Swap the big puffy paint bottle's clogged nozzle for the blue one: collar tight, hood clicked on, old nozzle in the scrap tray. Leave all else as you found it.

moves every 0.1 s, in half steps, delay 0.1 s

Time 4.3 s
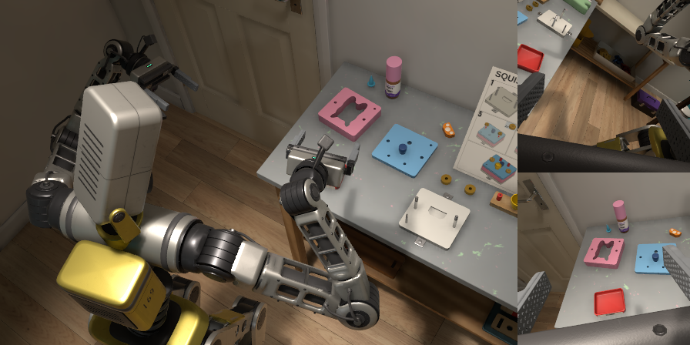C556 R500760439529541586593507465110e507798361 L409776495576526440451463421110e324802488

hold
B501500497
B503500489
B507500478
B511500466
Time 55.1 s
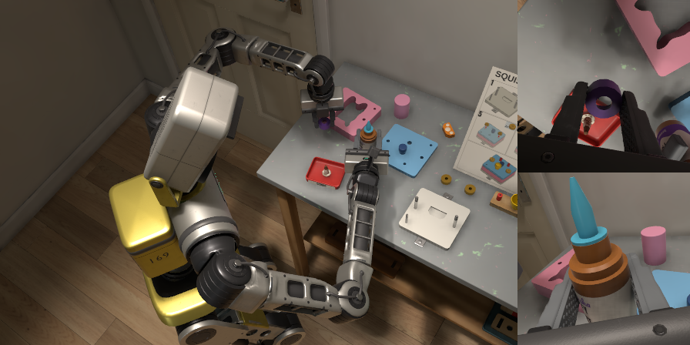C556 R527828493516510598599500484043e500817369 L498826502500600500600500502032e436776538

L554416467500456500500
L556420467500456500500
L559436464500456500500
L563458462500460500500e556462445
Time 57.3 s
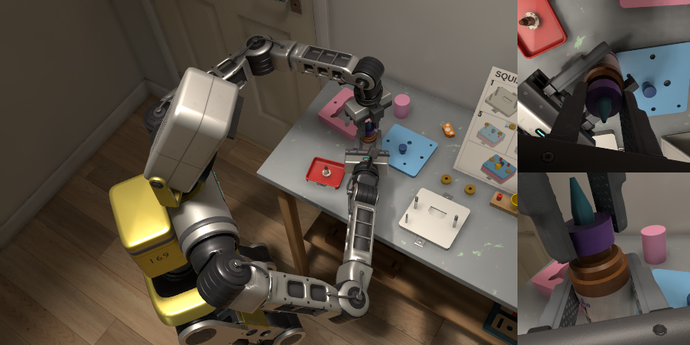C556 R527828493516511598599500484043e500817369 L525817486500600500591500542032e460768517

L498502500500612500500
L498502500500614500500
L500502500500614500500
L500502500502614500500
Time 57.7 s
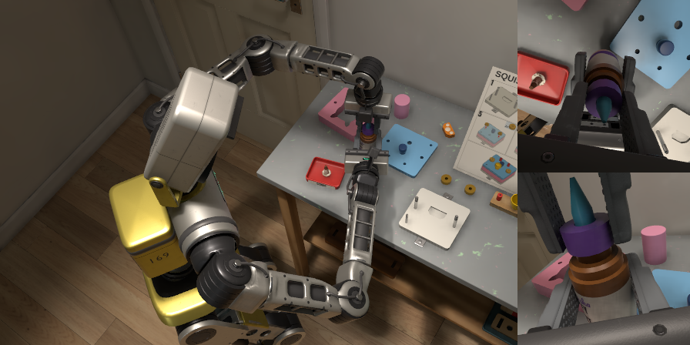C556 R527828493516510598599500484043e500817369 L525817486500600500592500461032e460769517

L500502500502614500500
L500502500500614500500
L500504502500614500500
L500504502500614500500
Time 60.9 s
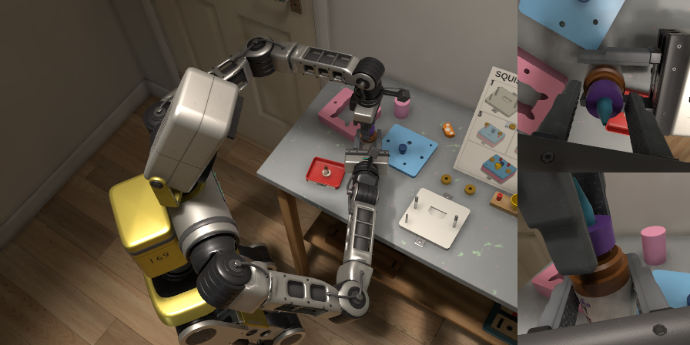C556 R527828493516510598599500484043e500817369 L525817487500600500473500404044e460770517

L500500500500388500500
L500500500500388500500
L500500500500386500500
L500498500500386500500
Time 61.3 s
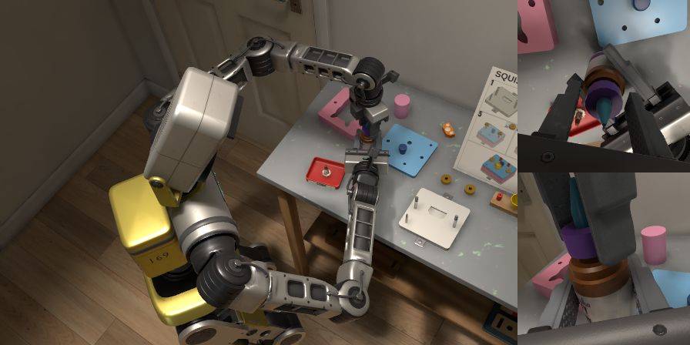C556 R527828493516510598599500484043e500817369 L525817487500600500562500421044e460769517

L498498498500388500500
L498500498500388500500
L500500500500388500500
L500500502500386500500
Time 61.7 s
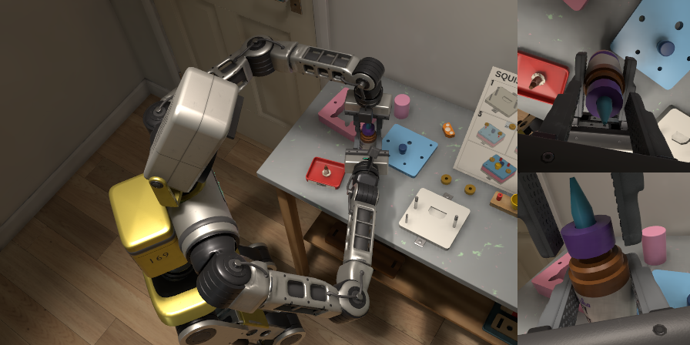C556 R527828493516510598599500484043e500817369 L525817486500600500598500482044e460769517

L500498500500386500500
L500500500500394500500
L500500500500434500500
L500500500500476500500
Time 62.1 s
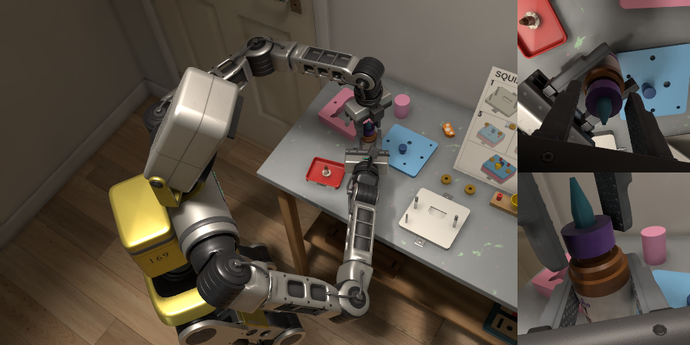C556 R527828493516510598599500484043e500817369 L525817486500600500583500556044e460769517

hold
L500500500500500500477
hold
hold
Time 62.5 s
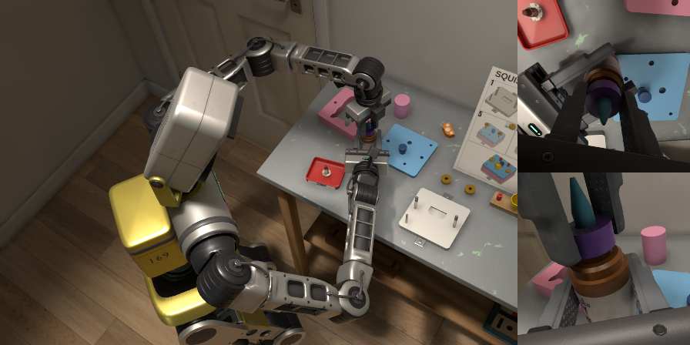C556 R527828493516510598599500484043e500817369 L525817486500600500580500560032e460769517

hold
L500500500500508500500
L500500500500546500500
L500500500500588500500
L500500500500608500500
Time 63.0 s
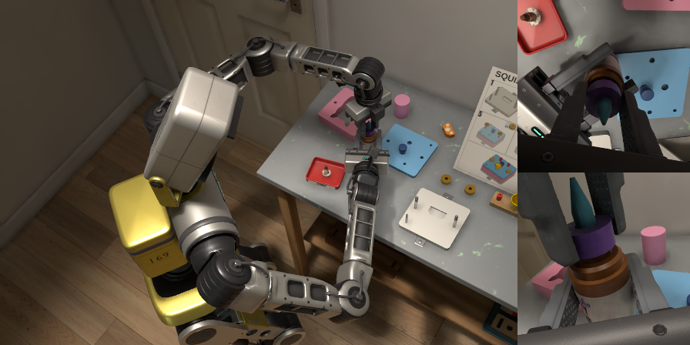C556 R527828493516510598599500484043e500817369 L525817486500600500588500548032e460769517

L500500500500612500500
L500500500500614500500
L500500500500614500500
L498500500500612500500
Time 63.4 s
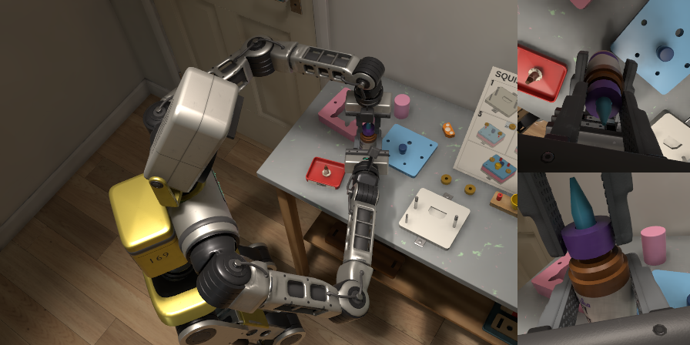C556 R527828493516510598599500484043e500817369 L525817486500600500595500470032e460769517

L498500500500612500500
L500500500500614500500
L500500500500614500500
L500500500500612500500
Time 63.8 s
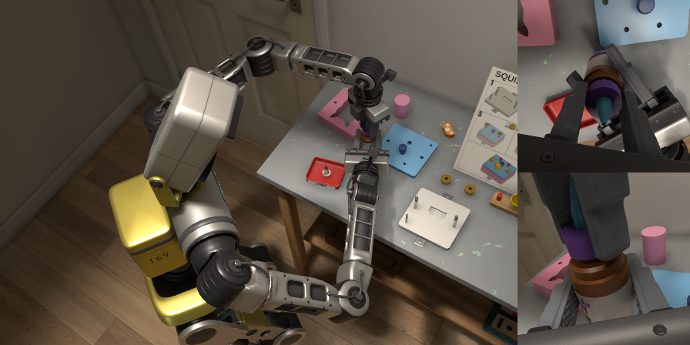C556 R527828493516510598599500484043e500817369 L525817486500600500542500409032e460769517

L500500500500612500500
L500500500500614500500
L500500500500614500500
L500500500500614500500
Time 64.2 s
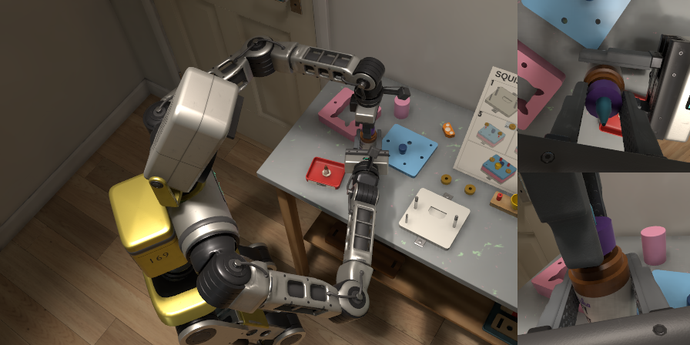C556 R527828493516510598599500484043e500817369 L525817486500600500461500408032e461769517

L500500500500612500500
L500500500500612500500
L500500500500614500500
L500500500500614500500
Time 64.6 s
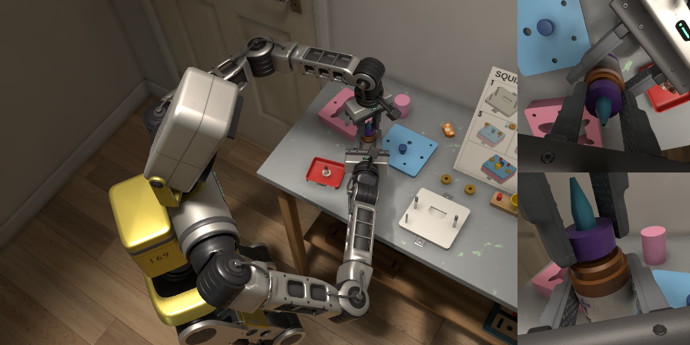C556 R527828493516510598599500484043e500817369 L525818486500600500406500466032e461769517

L500500500500612500500
L500500500500612500500
L500500500500614500500
L500500500500614500500
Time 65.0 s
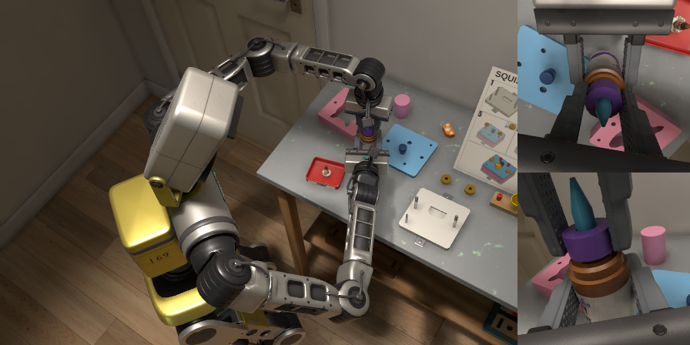C556 R527828493516510598599500484043e500817369 L525818486500600500412500547032e461769517

L500500500500606500500
L500500500500566500500
L500500500500524500500
hold
